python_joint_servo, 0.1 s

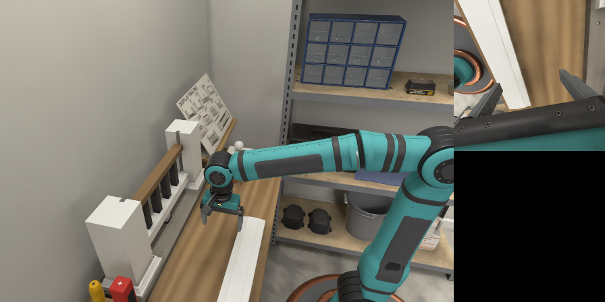R joints -48 -10 116 0 73 93, 384 359 896, 1 0 -100, 71 71 0, 108. Base. Camera -238 686 1637, 73 -41 -54, -50 -87 -1
arm.servo_j([-0.840, -0.174, 2.033, -0.005, 1.277, 1.625])
arm.gripper.move(0.108)
base.move(0.000, 0.000, 0.000)

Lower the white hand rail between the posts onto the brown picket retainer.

arm.servo_j([-0.885, -0.248, 2.181, 0.004, 1.203, 1.660])
